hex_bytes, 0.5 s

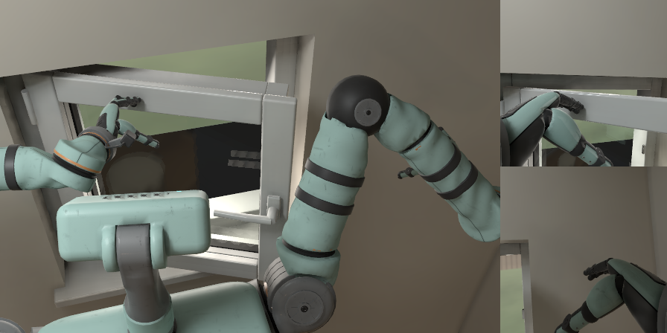R 307 738 809, -64 48 60, 45 -40 80, 81, tips 13 -10 103, 18 89 104, 3 90 105. L -188 694 838, 63 56 54, 43 32 -84, 81, tips 13 10 103, 17 -88 105, 3 -90 105. Camera 2192, 1 69 72, 100 -1 0

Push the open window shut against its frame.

8017F97F68008008000008008008008008008008008008007AC6A796DA4571EAB00008008008008037F07FA800800800
